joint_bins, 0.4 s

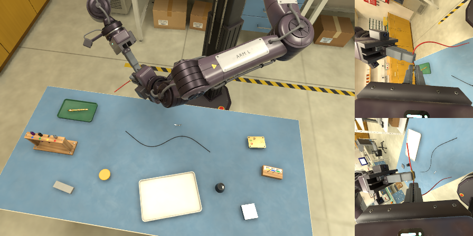R joints 92 7 -108 73 -27 27 -9, 520 204 316, -9 74 -66, -3 -67 -74, 1. L joints 53 61 -55 80 -64 39 124, 546 225 308, 13 -86 -49, -19 47 -86, 6. Torso joints 879. Camera 719 678 895, -30 -38 -88, -81 59 2

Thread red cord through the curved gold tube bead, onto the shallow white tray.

128 128 128 128 128 128 128 0 128 128 128 128 128 128 128 12 128
